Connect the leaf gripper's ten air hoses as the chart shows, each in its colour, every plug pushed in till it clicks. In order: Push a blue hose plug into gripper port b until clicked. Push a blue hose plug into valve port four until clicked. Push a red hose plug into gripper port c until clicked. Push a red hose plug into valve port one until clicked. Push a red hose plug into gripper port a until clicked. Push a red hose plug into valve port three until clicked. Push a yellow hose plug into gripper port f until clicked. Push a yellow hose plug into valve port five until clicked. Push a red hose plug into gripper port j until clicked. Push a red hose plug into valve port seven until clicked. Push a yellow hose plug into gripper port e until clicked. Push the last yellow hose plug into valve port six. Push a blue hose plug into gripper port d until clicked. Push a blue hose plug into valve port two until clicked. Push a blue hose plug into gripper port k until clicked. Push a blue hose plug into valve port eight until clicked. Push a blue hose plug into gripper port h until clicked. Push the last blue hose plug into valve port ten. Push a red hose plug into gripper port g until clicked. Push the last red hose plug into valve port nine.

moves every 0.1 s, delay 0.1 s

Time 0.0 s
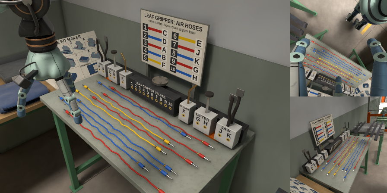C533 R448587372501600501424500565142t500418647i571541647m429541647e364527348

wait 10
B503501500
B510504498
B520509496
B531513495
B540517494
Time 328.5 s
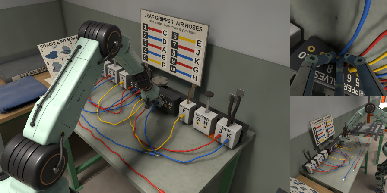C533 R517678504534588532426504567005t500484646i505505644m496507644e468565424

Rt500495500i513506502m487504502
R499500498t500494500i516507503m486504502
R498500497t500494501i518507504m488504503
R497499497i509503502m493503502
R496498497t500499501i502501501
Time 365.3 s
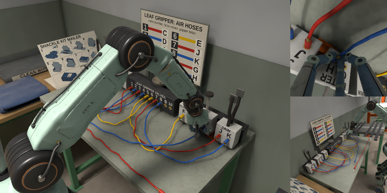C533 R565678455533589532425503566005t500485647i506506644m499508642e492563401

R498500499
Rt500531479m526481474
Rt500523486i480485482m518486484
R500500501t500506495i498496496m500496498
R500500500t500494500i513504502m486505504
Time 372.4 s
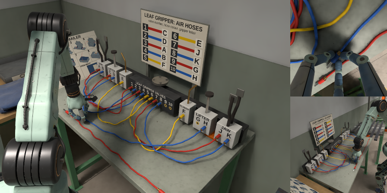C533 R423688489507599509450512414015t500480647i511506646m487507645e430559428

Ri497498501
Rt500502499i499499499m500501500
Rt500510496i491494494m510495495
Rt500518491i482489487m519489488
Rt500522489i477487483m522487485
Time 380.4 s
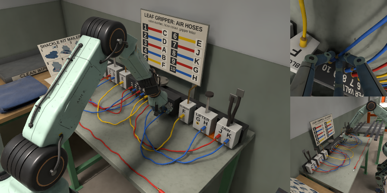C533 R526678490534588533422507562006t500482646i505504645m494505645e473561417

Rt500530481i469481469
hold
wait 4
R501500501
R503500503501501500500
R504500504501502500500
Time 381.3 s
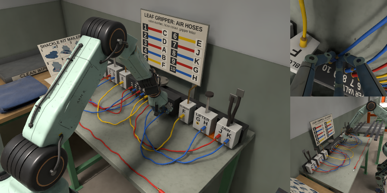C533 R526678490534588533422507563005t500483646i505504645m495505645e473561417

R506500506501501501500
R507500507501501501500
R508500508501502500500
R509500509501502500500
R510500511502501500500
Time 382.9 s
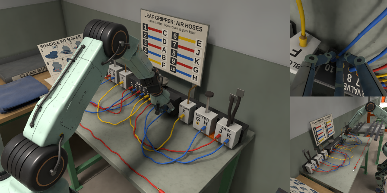C533 R528678493534588533426504567005t500483645i506504645m496506645e474563418

Rt500521488i477486480m521484481
Rt500507496i496497494m501496495
Rt500496501i512506501m486504502
Rt500494501i515507502m484505502
R497499498t500494501i516507503m483505503
R497499497i508504502
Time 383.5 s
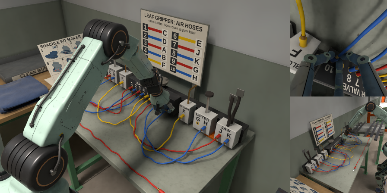C533 R528678492534588533426504567019t500480646i514508645m487509645e474563418

R497499497t500499500i502501500m492503501
R497499497t500501500i499500500
R497499498i498499500
Rm502500500
Rm504499500
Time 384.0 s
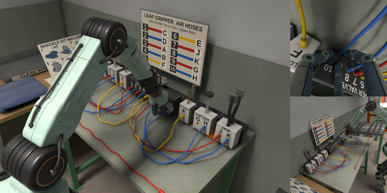C533 R526677491534588533426504567033t500477646i521512647m476513647e473561417

hold
R500498499
R496486494501500500500
R491474486502501500500
R488472469501505502500
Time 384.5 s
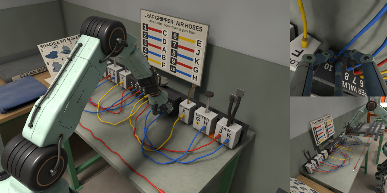C533 R526675490534588533426503567030t500477646i520511647m480512647e472559416

R488477453500511505500
R490485444499515508500
R491493440499518509500
R492497439499520510500
R493499439499522510500
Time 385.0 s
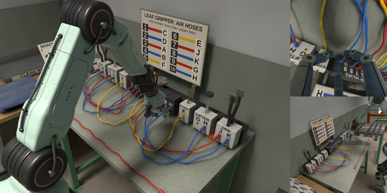C533 R520664465532591527441496581030t500477646i520511647m480512647e466544400

R493500439500524510500
R493501439500526510500
R494502439500527510500
R494503439500528510500
R494505439500529509500
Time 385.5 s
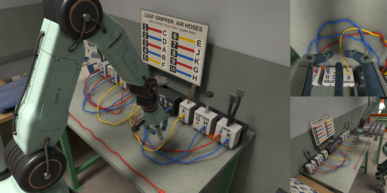C533 R516665431524596516484487598030t500477646i520511647m480512647e462536385

R494507439500530509500
R494511440499530509500
R494516443498529510500
R494524452497525510500
R496530463496520510500
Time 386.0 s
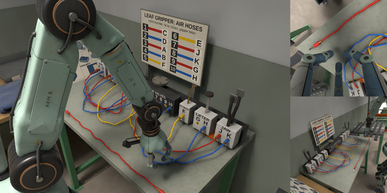C533 R513670399513599507539489591030t500477646i520511647m480512647e463534376

R498529474496514509500
R499523484497509507500
R499513492
R499504498499501501500
hold
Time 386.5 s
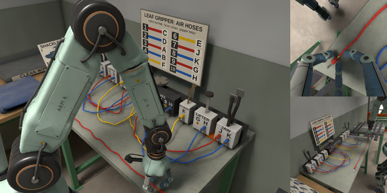C533 R512683386500600500560500580030t500477646i520511647m480512647e477540378

hold
R509502498
R516504496500501500500
R516505496500502500500
R512506498i498499500m501499500
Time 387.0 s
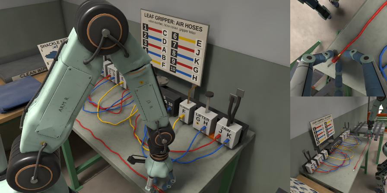C533 R515683385500600500560500580030t500477646i520511647m480512647e479542378

R506508499t500506498i492495497m508495497
R501511499t500504500i497498500m504498500
R500509500t500506498i493496497m507496497
R500507501500500501500t500502501i498499501m501499501
R501504502496500505500t500498501i497499501m502499501
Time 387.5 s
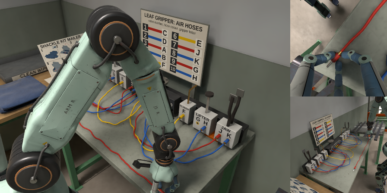C533 R518688385500600500561500579019t500482646i515508646m485509646e484545378

R502501502492500508500m497502502
R502502501493500506500i497498501
Ri497498501
Ri497498501
Ri496498501
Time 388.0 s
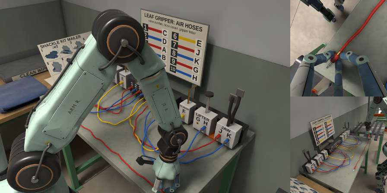C533 R518688385492599492561512578016t500480647i510506646m486507646e487548381

Ri496498500
Rt500505498i496498498m504498499
Rt500514494i488493491m514492492
Rt500521489i480488483m522487485
Rt500521489i480486483m520488486
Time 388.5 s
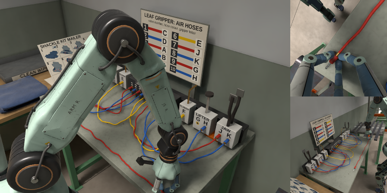C533 R518688385492599492561512578009t500481646i505504645m490506644e487548381

hold
R500498500i480486484
R500486501501498498500
R501472503502495495500t500517491i482488486m515490489
R506465516502486495500t500513494i487490490m511493493
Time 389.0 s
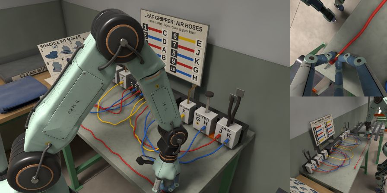C533 R518686385493599492560511579005t500483645i504505644m493505643e485546380

R512467531502476496500
R516477541501471498500
R518488545500469500500t500516492i484488487m514491491
R519495545499468501500t500518491i482487485m516490489
R519497545498468502500t500516492i484488488m514491491
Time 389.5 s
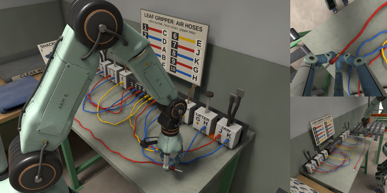C533 R525672402502600493522506597006t500483646i504505644m492505643e475541383

R518498545498468502500t500518491i482487486m516490489
R518499546498468501500t500520489i479486482m518489486
R520500547498468501500
R521501549497468501500
R521502550497470500500
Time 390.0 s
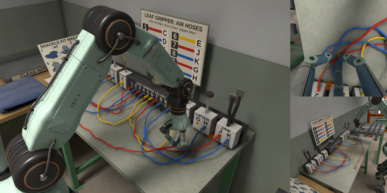C533 R535671427504599490462511592005t500483646i503505644m492505643e481550395

R522504551498471499500
R523507547499476499500
R522510540500482498500
R519513528500490498500
R514513516501496499500
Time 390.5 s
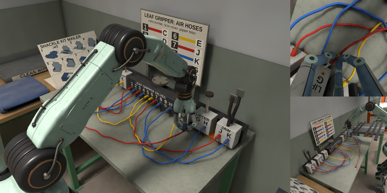C533 R547673453510599488424515563005t500483646i503505644m492505643e487565409

R508508508501498499500t500517491i482487486m516490489
Rt500515493i485488488m514491491
Rt500514494i486489490m512493493
hold
Rt500514493i486489489m512492492
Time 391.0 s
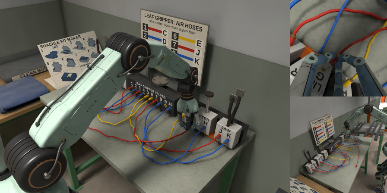C533 R550677457511599489421516559006t500483646i503505645m492505643e489571412

R501500499499497502500
R502500499497495503500
R504501501497496503500
R504501503
R504500504
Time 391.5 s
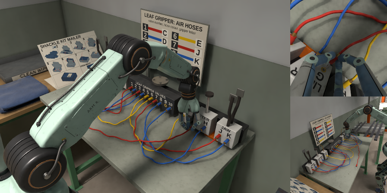C533 R551677457509599487418515555006t500483646i503505645m492505644e491573413

R504499504
R504500504501500499500
R504500504502500498500
R503500503503500497500
R503500503504500495500
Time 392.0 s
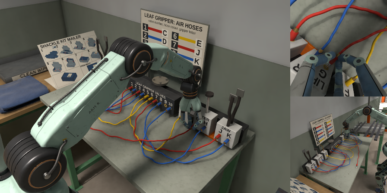C533 R553677459510599488418515555006t500483646i503505645m492505644e491575414

R504500503507500493500
R504500504508500492500t500516492i483487487m514491490
R503499503506500494500t500518490i481486484m516489488
Rt500520489i479485482m518488486
R501499501i478484482m519488486
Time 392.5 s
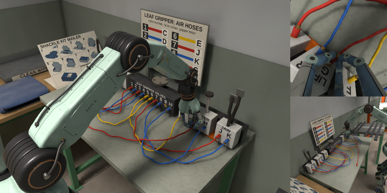C533 R555677461520598498420518557006t500484646i504505645m493506644e489569411

Rt500520489
Ri479485482
R500500500501500499500t500514493i487489489m512492491
R500501499502500498500t500503498i503499498m498499499
R500501498504501496500t500494500i515505501m489505502
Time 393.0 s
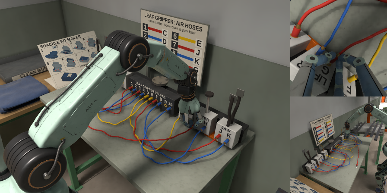C533 R555677461521598499420518557005t500484646i504505645m493506644e489569411

R499501498506501494500t500493501i516506502m488505503
R498501498507500493500t500493501i517506503m489505503
R499501498508500491500t500497501i511504502m495503502
R499501499509500490500i503501500
R499502499509500491500t500501500i499500500
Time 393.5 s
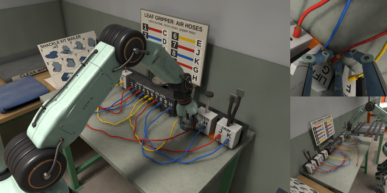C533 R555677460532594509423521560031t500476647i521512647m481511646e486563408

R499502499507501493500i497499500
R499501499506500495500
R499500500
R499500500501500499500
hold
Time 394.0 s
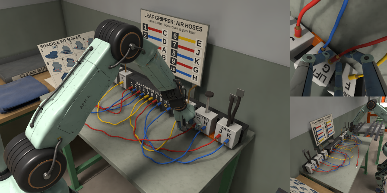C533 R555678460543588521425522562030t500477647i520512647m480512647e484560406

Rt500505500i495497500m505497500
hold
Rt500505500i495497500m505497500
Rt500505500i495497500m505497500
Rt500503500i495497500m505497500
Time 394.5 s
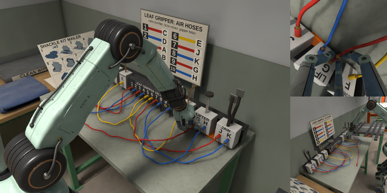C533 R555678460543588520425522563020t500481647i515509647m484509647e484560406

Rt500500499i495497499m505497499
Ri494497499m501499499
Rt500514494i485491491m515491491
Rt500525487i473484479m527484479
Rt500533480i467480467m535479468
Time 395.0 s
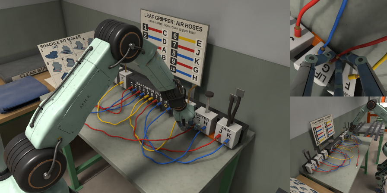C533 R555678460543588520425522563011t500483646i509506647m490507646e484560406

Ri470480469m531479470
R500500500
Ri474481473m528480472
hold
hold
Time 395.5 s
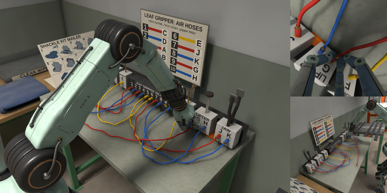C533 R555678460543588520425522563004t500484646i502505643m496507644e484560406

hold
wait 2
R502500502
R503501504
R505500506500501501500
R506500507501502501500
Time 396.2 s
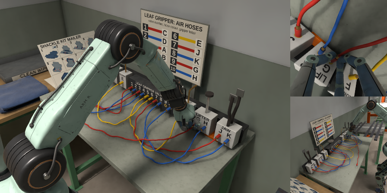C533 R555678460543588520426522563004t500484646i502505643m496507644e484560407

R507500508
R508500508501501499500
R509500510501502500500
R508500509501502500500
R508500508
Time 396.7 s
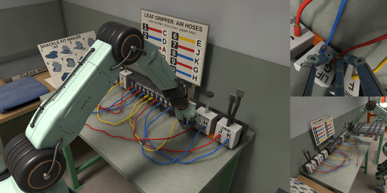C533 R557678462543588519428521566004t500484646i503505643m496507643e485562408

R509500509
hold
hold
R503500503
R498501499
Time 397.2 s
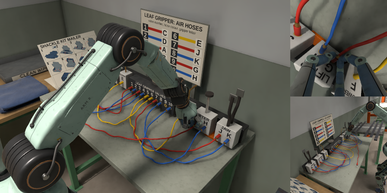C533 R558678463543589518429520567005t500484646i505505643m496507643e486563408

R498501499501499500500
Rt500531480
Rt500523486i481487483m520485482
R500500500500500500500t500507495i499497497m501496496
Rt500495499i514505503m487504502
